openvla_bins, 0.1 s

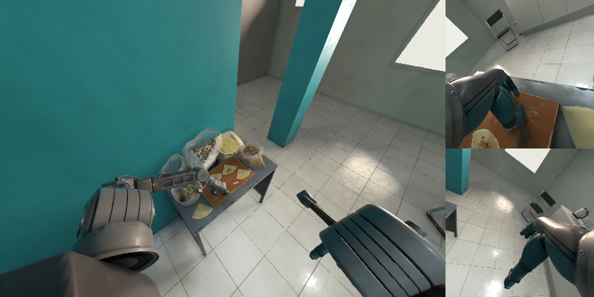R 252 211 331, 0 71 70, 94 -24 25, 96, tips 15 -12 123, 21 106 124, 4 106 125, -13 107 122. L -16 286 908, 0 72 70, -100 -1 1, 11, tips 17 -29 106, 18 -65 108, 6 -44 74, -10 -40 66. Base. Camera 868, 0 -71 -70

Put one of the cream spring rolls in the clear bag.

128 128 128 128 128 128 255 128 128 128 128 128 128 128 128 128 128 128 128 128 128 128 128 128 128 29 128 128 128 128 128 128 128 128 128 128 128 128 128 128 128
